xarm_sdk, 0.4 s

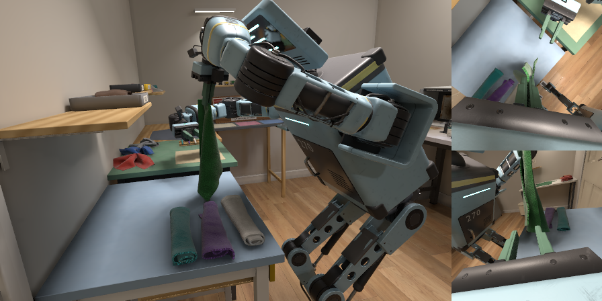R 495 -221 958, -33 93 -18, 94 34 1, 35. L 464 -57 1105, 17 -28 -94, -88 -48 -1, 3. Base. Camera 571 801 1162, -18 -95 -25, -98 20 -5
right.set_servo_cartesian([495.3, -221.2, 958.0, 176.5, -79.5, 113.3])
right.set_gripper_position(268)
left.set_servo_cartesian([464.3, -57.0, 1104.9, -179.2, -19.2, -61.7])
left.set_gripper_position(20)
base.move(0.0, 0.0, 0.0)

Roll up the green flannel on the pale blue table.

right.set_servo_cartesian([495.4, -220.7, 958.0, 176.5, -79.5, 113.2])
left.set_servo_cartesian([464.5, -57.1, 1104.9, -179.1, -19.2, -62.0])
left.set_gripper_position(0)
base.move(0.0, -0.1, 0.0)
